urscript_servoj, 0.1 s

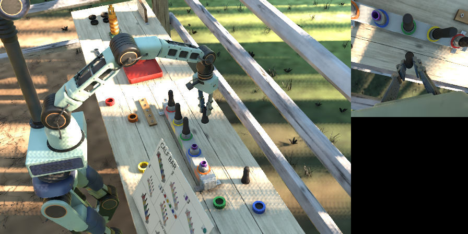R joints 2 48 19 72 -16 62 -19, 631 99 157, 1 0 -100, -61 79 -1, 23. Torso joints 396. Base. Camera 309 -1188 1268, 11 75 -65, 98 -19 -5
servoj([0.0290, 0.8322, 0.3319, 1.2611, -0.2791, 1.0876, -0.3305])
rq_move(212)
set_torso([0.396])
set_base([0.000, 0.000, 0.0000])

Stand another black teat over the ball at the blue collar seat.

servoj([0.1153, 0.7344, 0.3402, 1.3793, -0.2610, 1.0758, -0.3909])
